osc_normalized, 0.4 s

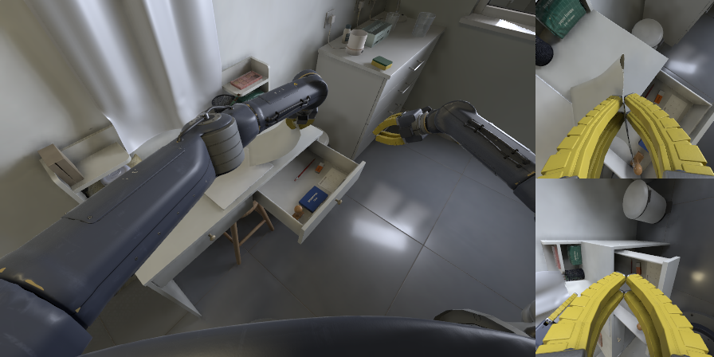R 707 -473 261, 57 42 -70, -57 -42 -71, 0. L 784 -186 268, 47 -2 -88, -10 -99 -3, 1. Camera 94 -7 844, 61 -6 -79, -10 -99 0

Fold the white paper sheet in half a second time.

[0.000, 0.000, 0.000, 0.000, 0.000, 0.000, 1.00, 0.163, 0.080, 0.197, -0.398, -0.035, 0.489, 0.98]
